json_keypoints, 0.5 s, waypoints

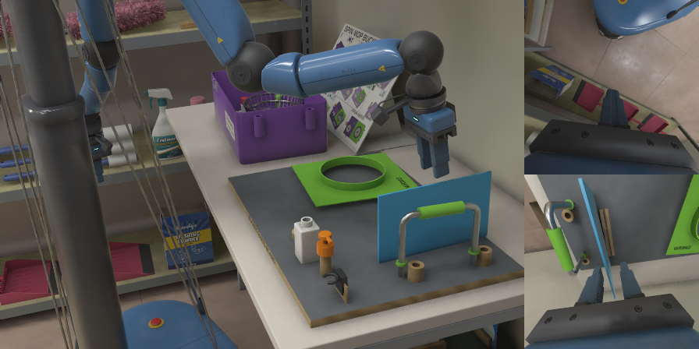R 397 -640 991, 19 -4 -98, 25 97 1, 32. L 72 431 671, 0 0 -100, -100 -3 0, 0. Base. Camera -422 -1358 1487, 47 77 -43, 84 -55 -6
{"right": {"points": [374.7, -635.4, 1108.9, 390.8, -665.5, 990.9, 403.9, -615.4, 991.3]}, "left": {"points": [72.2, 430.4, 790.6, 62.2, 430.6, 670.6, 82.1, 431.1, 670.6]}, "base": [0.0, 0.0, 0.000]}

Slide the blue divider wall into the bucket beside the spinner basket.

{"right": {"points": [373.8, -647.4, 1102.2, 389.8, -678.1, 984.4, 402.9, -628.0, 984.5]}, "left": {"points": [72.2, 430.7, 790.4, 62.2, 430.8, 670.4, 82.1, 431.4, 670.4]}, "base": [-0.1, 0.1, 0.000]}
